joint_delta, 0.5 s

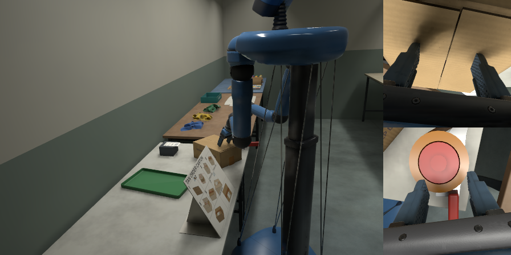R joints 12 12 84 19 -86 112, 553 -245 116, 24 28 -93, 83 -56 5, 55. L joints -38 -1 103 -18 -79 39, 458 1 141, 48 0 -88, -1 100 0, 74. Torso joints 769. Base. Camera -904 1242 850, 77 -56 -30, -60 -80 -7

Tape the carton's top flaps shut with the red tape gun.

R509510478483505584500 L505502483504510499501 B500500500
